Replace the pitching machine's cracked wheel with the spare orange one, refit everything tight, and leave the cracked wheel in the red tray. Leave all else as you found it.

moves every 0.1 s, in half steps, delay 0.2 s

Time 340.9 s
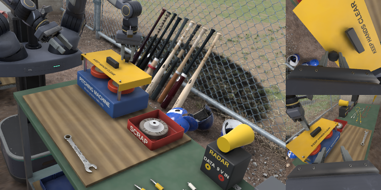C530 R432619538578557475470500405048e323541568 L495634563500600500406500534032e437550610

L498498500500610500500
L498498500500610500500
L498498500500608502500
L498498500500608502500e519502515
L498498500500610500500
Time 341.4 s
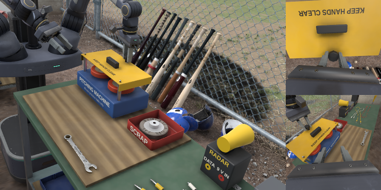C530 R432619538578557475470500405048e323541568 L495634563500600500477500597032e444549617

L498498502500610500500
L498498502500608500500
L498498502500608500500
L498498502500610500500
L498498502500608500500
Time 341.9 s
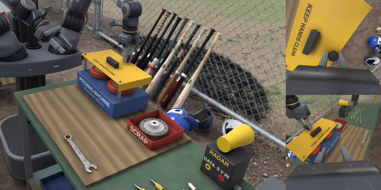C530 R432619537578557475470500405048e324541568 L495634563500600500569500572032e449550621

L498498502500610500500
L498498502500608500500
L498498502500608500500
L498498502500608500500
L498498502500610500500
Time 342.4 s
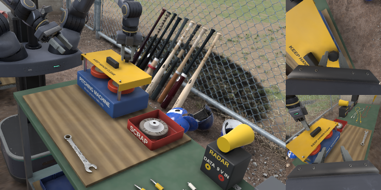C530 R432619538578557475470500405048e323541568 L495634563500600500600500490032e454551625

L498498502500610500500
L498498502500610500500
L498498502500608500500
L498498502500606500500
L498498502500608500500
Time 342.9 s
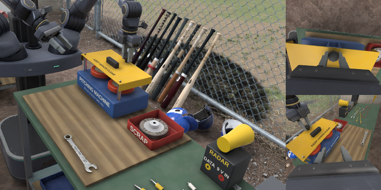C530 R432619538578557475470500405048e323541568 L495634563500600500546500411032e458552629

L498498502500608500500e510506505
L498498502500610500500
L498498500500610500500
L498498500500600500510
L498498500500566500500
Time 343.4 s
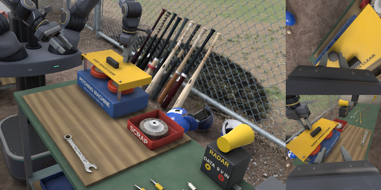C530 R432619538578557475470500405048e324541568 L495634563500600500443500418032e462554631

hold
L498498502500504500500
L498500502500492500500
L498500502500456500500
L498498500500416500500
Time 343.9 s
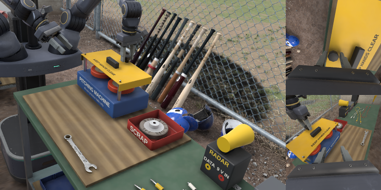C530 R432619538578557475470500405048e324541568 L495634563500600500429500429042e463555632

L498498500500396498500
L498498500500390498500
L498498502500390500500
L498498502500390500500
L500498502500392500500
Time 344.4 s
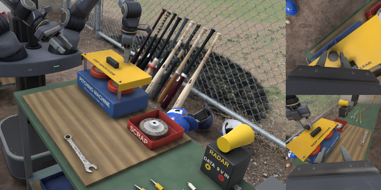C530 R432619538578557475470500405048e324541568 L495635563500600500510500400042e459553629

L498498500500392500500
L498498500500390500500
L498498500500388500500
L498498502500390500500
L498498502500392500500
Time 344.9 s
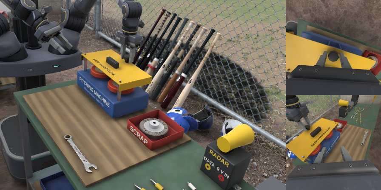C530 R432619538578557475470500405048e324541568 L495634563500600500589500454042e455552626

L498500502500392500500e479494482
L498500500500392500500
L498498500500390500500
L500498502502390500500
L500498502500390500500
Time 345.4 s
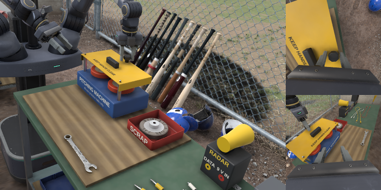C530 R432619537578557475470500405048e324541568 L495634563500600500587501550042e450550622

L498498500500394500500
L498498502500392500500
L498498502500392500500
L498500502500392500500
L498500500500394500500
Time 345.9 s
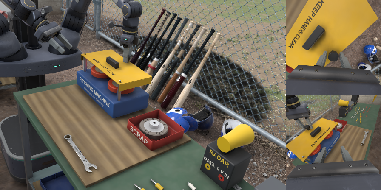C530 R432619538578557475470500405048e324541568 L495634563499600500495500600042e445549618

L498498500500392500500
L498498500500392500500
L498498502500390500500
L498498502500390500500e472506470
L498498502500392500500
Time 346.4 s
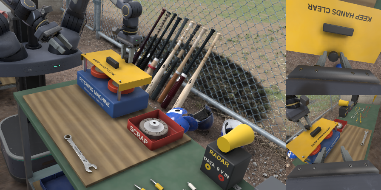C530 R432619538578557475470500405048e324541568 L495634563500600500419500559042e440550613

L500498500502392500500
L500500502502390500500
L498500502500392500500
L498498502500392498500
L498498502500400498500e471518464
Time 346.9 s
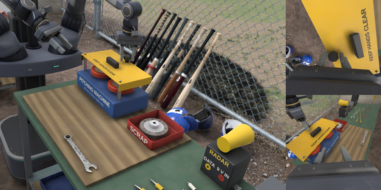C530 R432619537578557475470501405048e324541568 L495635563500600500407500464042e433552605

L498498500500438500500
L498498500500474500500
hold
L500500502500500500460
L500500502500502500460
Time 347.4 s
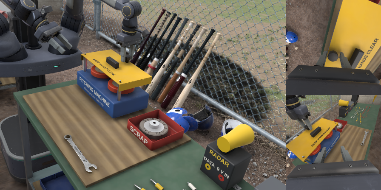C530 R432619538578557475470501405048e324541568 L495634563500600500435500424042e429555600

L498500502500502500460
L498498502
L498498502500500500466
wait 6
L498498500500544500500
L498498500500588500500
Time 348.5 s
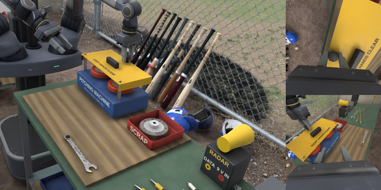C530 R432619538578557475470500405048e324541568 L495634563500600500434500425032e429555601

L498498502500606500500
L498498502500610500500
L498498502500608500500
L498498500500610500500
L498498500500610500500
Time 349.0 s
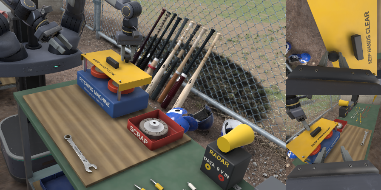C530 R432619538578557475470501405048e324541568 L495635563500600500400500495032e435551608

L498498500500608502500
L498498500500610502500
L498498502500608500500
L498498502500610502500
L498498502500608502500e519500515
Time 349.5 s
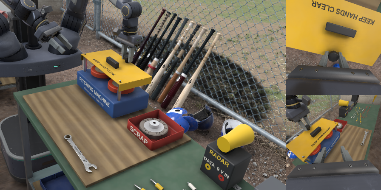C530 R432619538578557475470500405048e324541568 L495635563500600500442500581032e442550615

L498498502500610502500
L498498500500608500500
L498498500500606500500
L498498502500610500500
L498498502500608500500
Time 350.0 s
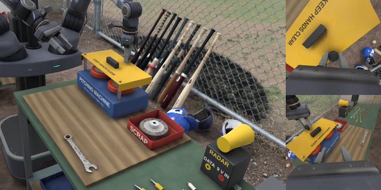C530 R432619538578557475470500405048e324541568 L495635563500600500546500589032e447550620

L498498502500610500500
L498498502500608500500
L498498500500608500500
L498498500500610500500
L498498500500610500500
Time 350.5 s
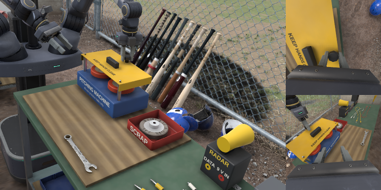C530 R432619538578557475470500405048e323541568 L495635563500600500598500520032e452550624

L498498502500608500500
L498498502500608500500
L498498502500608500500
L498498502500610500500
L498498500500608500500
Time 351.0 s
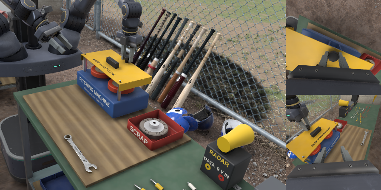C530 R432619538578557475470500405048e323541568 L495635563500600500570500429032e457552627

L498498500500610500500
L498498500500610500500
L498498502500610500500e510506505
L498498502500610500500
L498498502500600500510
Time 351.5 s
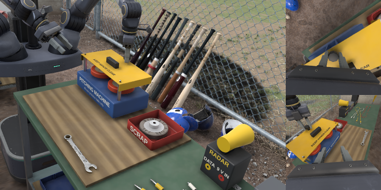C530 R432619538578557475470500405048e324541568 L495635563500600500478500402032e461554630

L498498502500564500500
hold
L498498500500504500500
L498500500500492500500
L498500500500456500500
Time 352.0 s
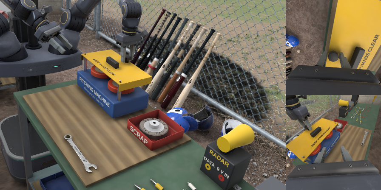C530 R432619538578557475470500405048e324541568 L495635563500600500428500431042e462554631

L498498502500416500500
L498496502500396500500
L498498502500392500500
L498498500500390500500
L498498500500390500500
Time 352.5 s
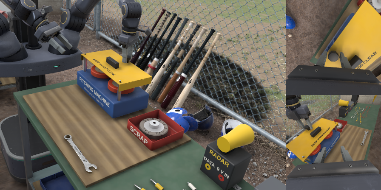C530 R432619538578557475470500405048e324541568 L495635563500600500480500402042e460553630

L498498500500394500500
L498500502500392500500
L500498502500390500500
L498498502500390500500
L498498500500390500500
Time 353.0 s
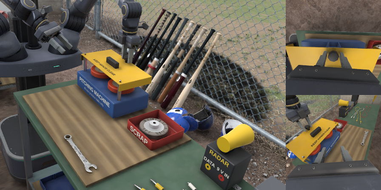C530 R432619538578557475470500405048e324541568 L495635563500600500578500437042e456552627

L498500500502392500500
L498498500502392500500
L498498502500392500500e479494482
L498498502500390500500
L498498500500394500500
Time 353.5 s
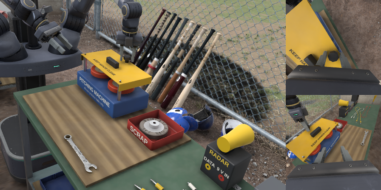C530 R432619538578557475470500405048e324541568 L495635563500600500597500522042e451550623

L500498500500392498500
L500498502500392498500
L498500502500390500500
L498500502500390500500
L498498502500392500500
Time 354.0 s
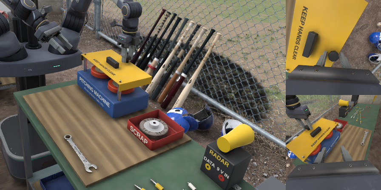C530 R432619538578557475470500405048e324541568 L495635563500600500534500594042e446550618

L498498502500392500500
L498498502500392500500
L498498500500392500500
L498498500500392500500e472506470
L498500502500390500500
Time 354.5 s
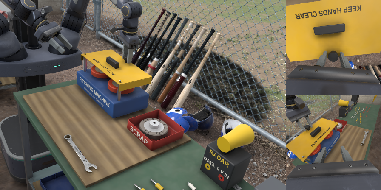C530 R432619538578557475470500405048e323541568 L495635563500600500440500580042e441550613

L500498502500394498500
L500498502500392498500
L498500500500392500500
L498500500500392500500
L498498502500392500500
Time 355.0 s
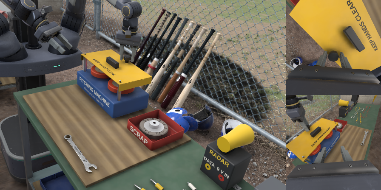C530 R432619538578557475470500405048e323541568 L495635563500600500401500483042e433552606

L498498502500400500500
L500498502500436500500
hold
hold
L498500502500500500460
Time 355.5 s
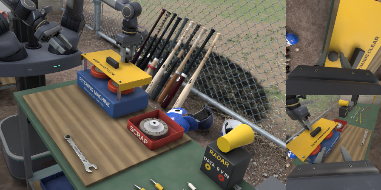C530 R432619537578557475470501405048e323541568 L495635563500600500434500425042e429554600

L498500502500500500460
L498498502500500500460
hold
hold
L498498500500500500490
L498498500500500500490
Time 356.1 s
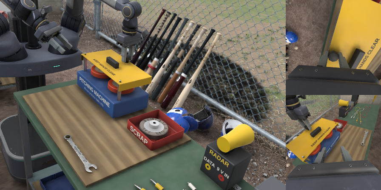C530 R432619538578557475470500405048e323541568 L495635563500600500434500424032e429554600

L498498500500500500490
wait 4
L498500500500544500500
L498500500500590500500
L498500500498610500500
L498500500498610500500
L498500500498610500500
L498500500500610500500
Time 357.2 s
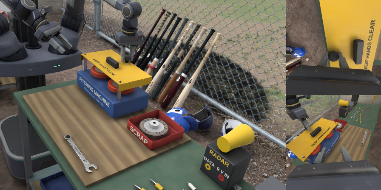C530 R432619538578557475470500405048e324541568 L495635563500600500401500485032e434552606

L498500500500610500500
L498500500498608500500
L498500500498610502500
L498500500500608502500
L498500500500610500500
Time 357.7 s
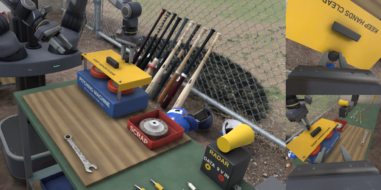C530 R432619538578557475470500405048e324541568 L495635563500600500427500568032e441550613

L496500500500610500500
L496500500500608502500e517502513
L496500500500608502500
L496500502500608500500
L496500502500608500500
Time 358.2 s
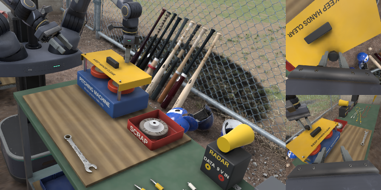C530 R432619538578557475470500405048e324541568 L495635563500600500527500596032e446550618

L496500502500610500500
L498500502500610500500
L498500502500608500500
L498500502500608500500
L498500502500608500500
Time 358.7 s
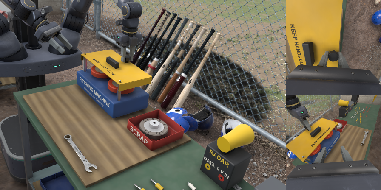C530 R432619538578557475470500405048e323541568 L495635563500600500592500538032e451550623

L498500502500610500500
L498500502500608500500
L498500502500608500500
L498500502500610500500
L498500502500610500500
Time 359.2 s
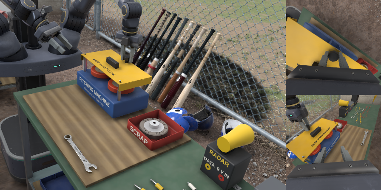C530 R432619538578557475470500405048e323541568 L495635563500600500577500437032e456552627

L498500502500608500500
L498500502500608500500
L498500502500608500500
L498500502500608500500
L498500500500608500500
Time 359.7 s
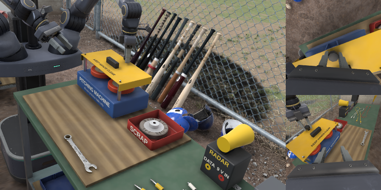C530 R432619538578557475470500405048e324541568 L495635563500600500487500401032e460554630

L498500500500600500510
L498500500500566500500e504502500
hold
hold
hold
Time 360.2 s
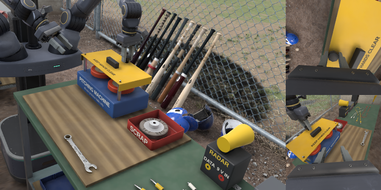C530 R432619538578557475470501405048e323541567 L495635563500600500429500430034e462554631

L500498502
L500498502500494500500
L498498502500462500500
L498498502500426498500
L498498500500408498500
